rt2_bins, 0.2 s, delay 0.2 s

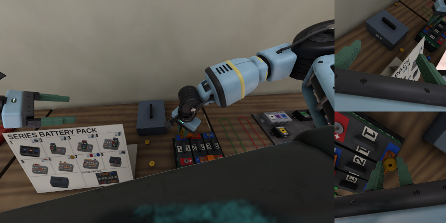R 372 -148 156, 2 0 -100, 81 58 1, 25. L 446 258 336, 36 -74 -57, -90 -43 -1, 110. Base. Camera 121 -18 615, 64 -14 -75, -22 -98 0

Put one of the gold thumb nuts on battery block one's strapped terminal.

0 128 128 127 128 128 128 253 128 128 128 128 128 128 0 128 128 128
